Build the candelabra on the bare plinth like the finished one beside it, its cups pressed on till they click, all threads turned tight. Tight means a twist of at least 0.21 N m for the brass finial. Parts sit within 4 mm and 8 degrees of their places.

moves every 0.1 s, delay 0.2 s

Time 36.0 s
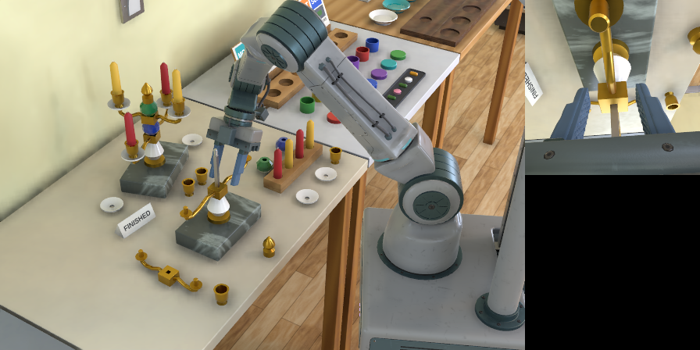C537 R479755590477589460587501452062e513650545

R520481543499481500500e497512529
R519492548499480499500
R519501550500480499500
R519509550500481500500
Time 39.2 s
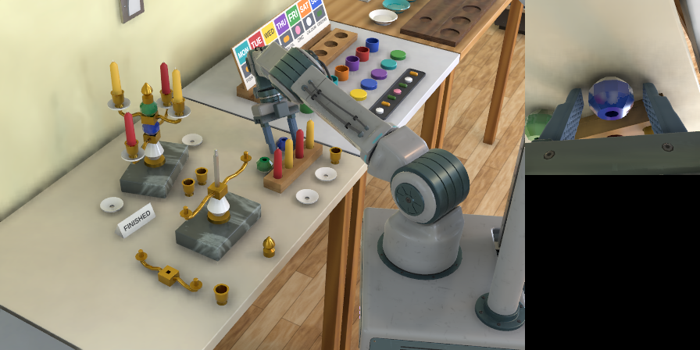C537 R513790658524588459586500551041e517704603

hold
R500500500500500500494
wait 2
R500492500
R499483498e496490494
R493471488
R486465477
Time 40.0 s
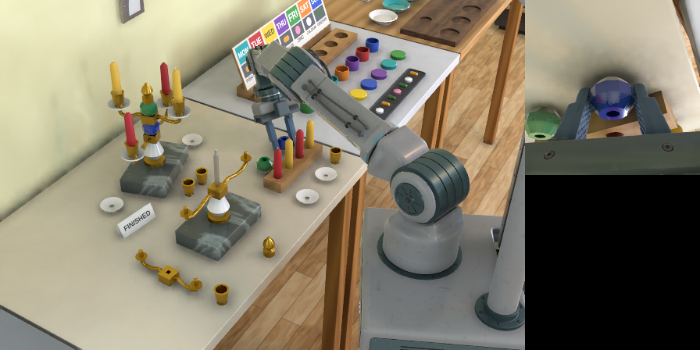C537 R513787658524588459586500551041e517702602

R480463468
R478466462
R476469460
R475469459
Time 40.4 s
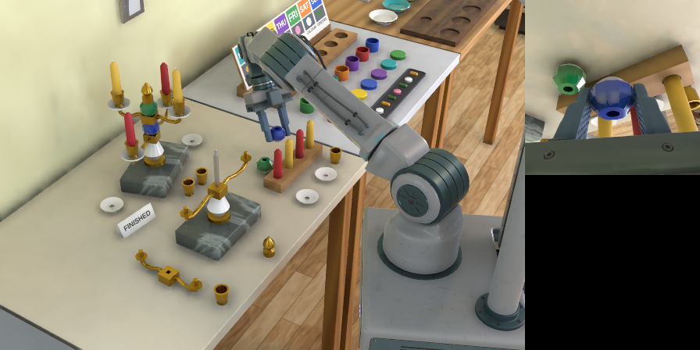C537 R506773646524588459586500551041e511687591

R475469459e489471464
R476468459
R476468459
R477468460
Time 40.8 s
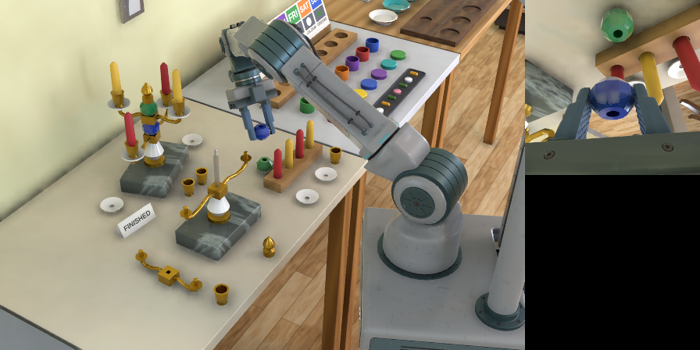C537 R496760629525588459586500551041e507674576

R478468460
R478468459
R479468458
R480468458e505479467
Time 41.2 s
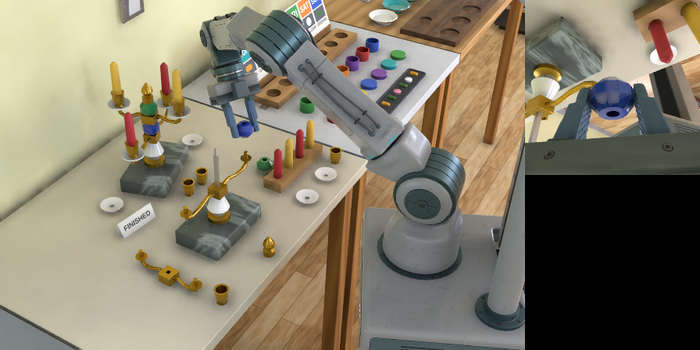C537 R485746610524588459586500551041e507663562

R481470457
R482472455
R484476454
R487481455
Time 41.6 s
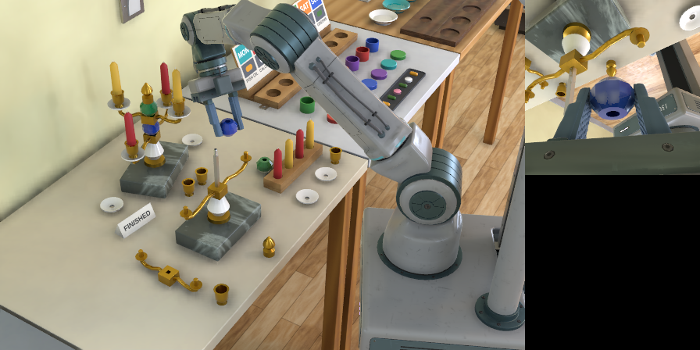C537 R478735594525588459586500551041e510654549

R491490463
R495496475
R498500488
hold
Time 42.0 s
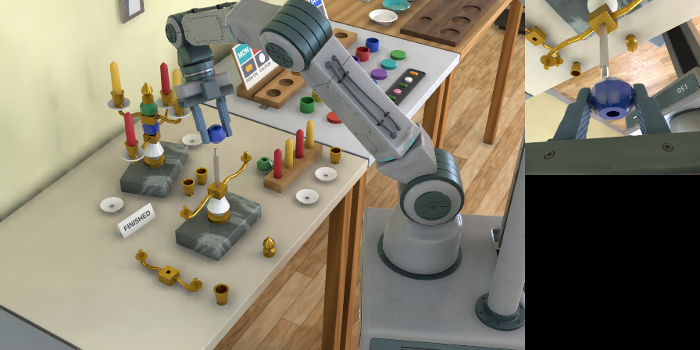C537 R474730578525588459586500551041e514649540

hold
hold
R500505501
R501510501
R501513500
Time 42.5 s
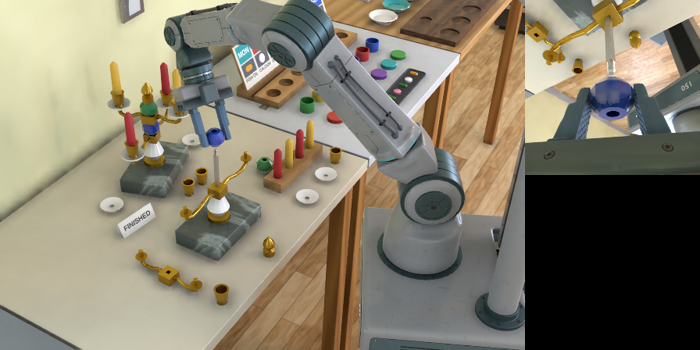C537 R474731578525588459586500551041e514648540

R500513500e493506498
R500515500
R500520500
R500528500
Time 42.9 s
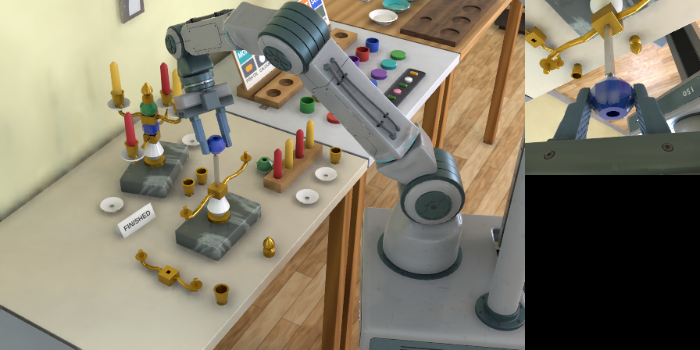C537 R475736578525588458586500551041e512651539

R500535500
R500539500
R500537500
R500528501
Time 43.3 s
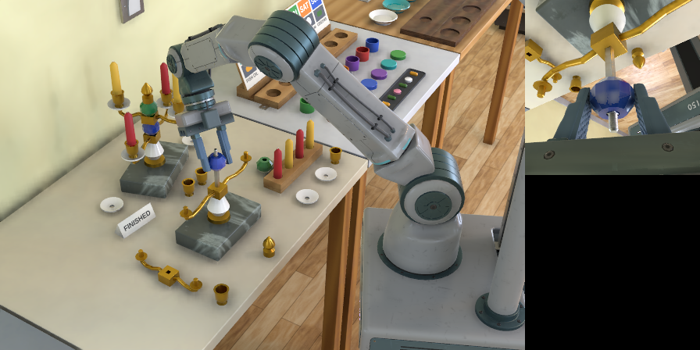C537 R475750578525587458586500551041e507656541

R500517500
R500507500
hold
hold
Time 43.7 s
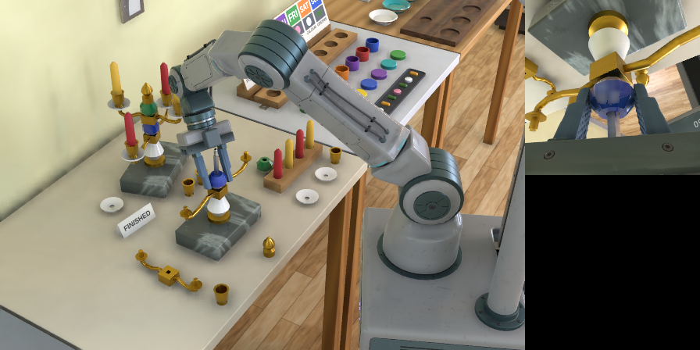C537 R475758578525588458586500551041e504659542

R500500500500500500515
hold
hold
hold
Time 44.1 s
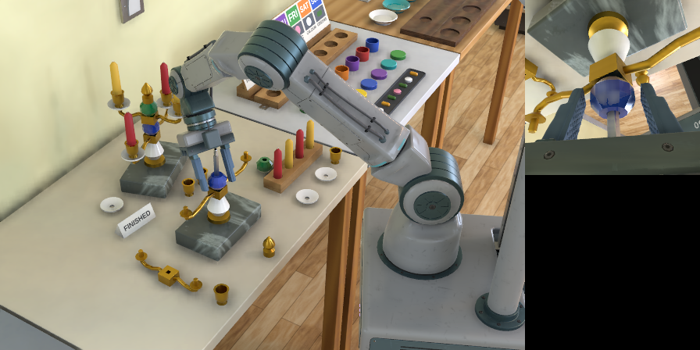C537 R475758578525588458586500551056e504659542

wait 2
R497496506
R493492511
R489488517
R485486517500499500500
R476485506498496499500
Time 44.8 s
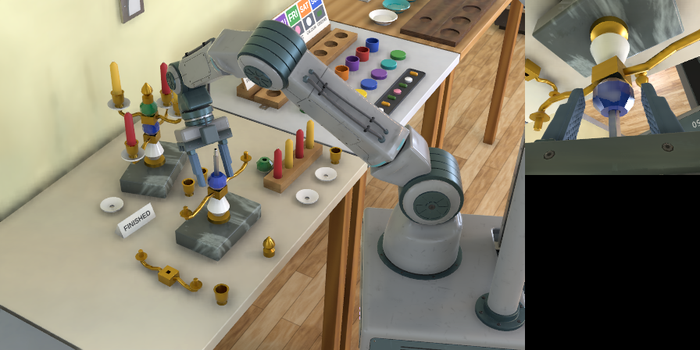C537 R472755582525588459586500551056e503660545

R467488492497493498496e486519502
R459496478496489497500e481526497
R458505469495487496500e478531496
R462514465494487496500e478535495
